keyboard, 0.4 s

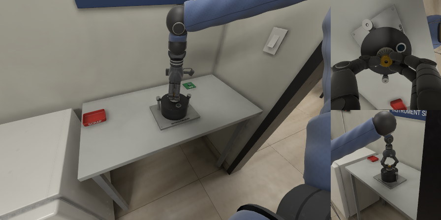R 51 439 590, 0 100 0, -16 0 -99, 18, tips 0 -23 158, 15 17 160, -15 18 160. Base. Head -13 43. Camera 569, 0 68 73, 100 0 0

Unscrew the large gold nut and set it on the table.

> a1 q41 x15
